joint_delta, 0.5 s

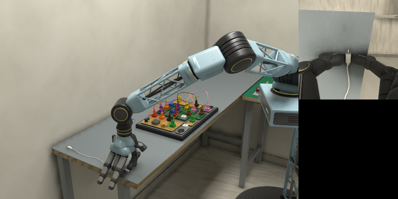R joints -56 68 -45 74 50 58 -62, 758 427 3, 0 0 -100, 43 90 0, 15, tips 0 -20 157, 30 125 157, 0 18 160, -30 124 158. Torso joints 499. Base. Camera 443 1474 739, 18 -92 -36, -98 -19 -3

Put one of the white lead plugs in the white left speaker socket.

R500501501499500500500485t500504500i500500500m500493500r500501499 B500500500
